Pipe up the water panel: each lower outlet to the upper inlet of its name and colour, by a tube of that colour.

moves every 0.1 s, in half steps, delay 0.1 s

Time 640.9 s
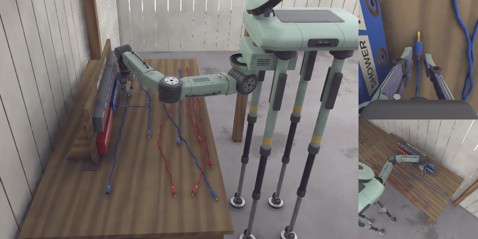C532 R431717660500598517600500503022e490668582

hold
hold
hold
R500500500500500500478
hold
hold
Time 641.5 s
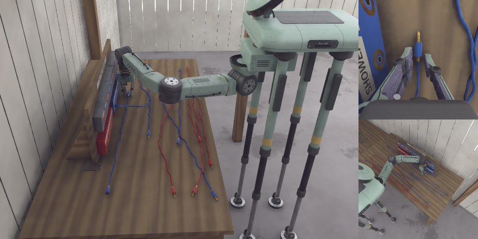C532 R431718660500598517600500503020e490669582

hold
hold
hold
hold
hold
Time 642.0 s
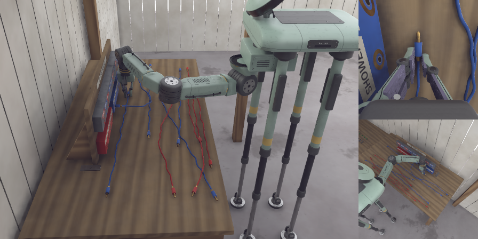C532 R431718660500598517600500503012e490669582

hold
hold
hold
hold
R500482497500498500500
R501462496500494500500
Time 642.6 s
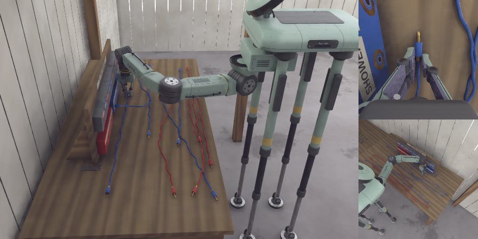C532 R431718660500598517600500503012e490669582

R505456486500480500500
R510464480500466500500
R513476472500456500500e519478467
R514482468500448500500e523474465
R515486466500444500500e523478465
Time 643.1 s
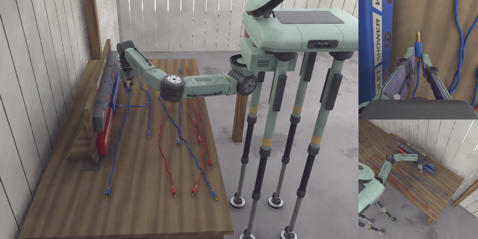C532 R433709656495598517596500526012e493664578

R515488466501442498500e524480468
R515486464501440498500
R515488464498442499500
R513486465498442499500
R515488466500442500500e521476478
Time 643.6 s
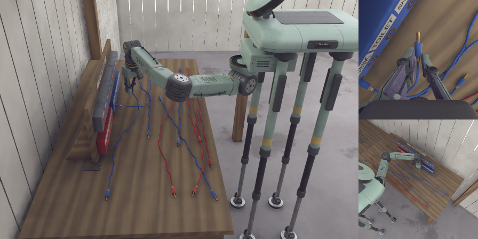C532 R437705645487598511565500576012e501657568

R516488465500440500500e524472478
R515488466501442498500e522472484
R512490467500442497500
R509492467498446499500
R497502470500454500500
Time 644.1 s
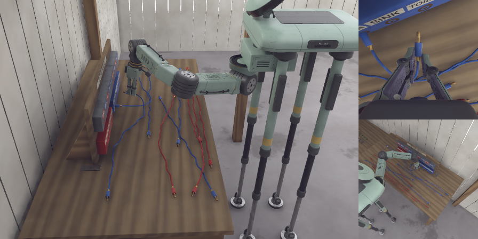C532 R441702637483599504521500598012e506652564

R482514477500462500500
R472524484500476500500
R470526493e487508510
R481516498500498500500e492502507
R493504500
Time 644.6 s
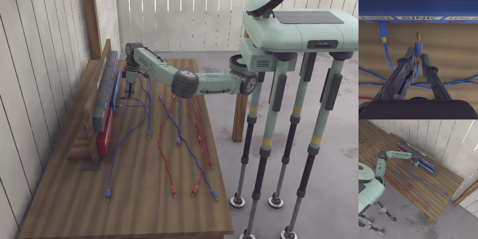C532 R436707632483599499493500600012e505652564

hold
R500500500
hold
R494500501
R490500500
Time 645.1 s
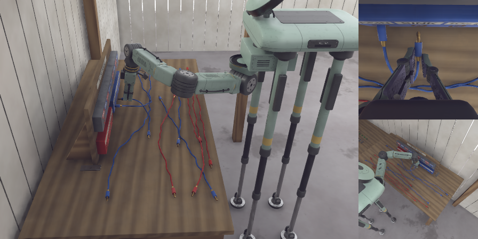C532 R435707632483599499492500600012e505652565

R486502499
R483500500
R480500500499498502500
R480500497500496503500
R478500496499496504500
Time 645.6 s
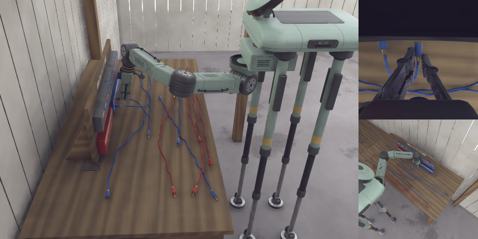C532 R431707632483599498491500600012e503653567

R476498495501498506500
R476498495500498507500
R475498494
R472498494
R472500494
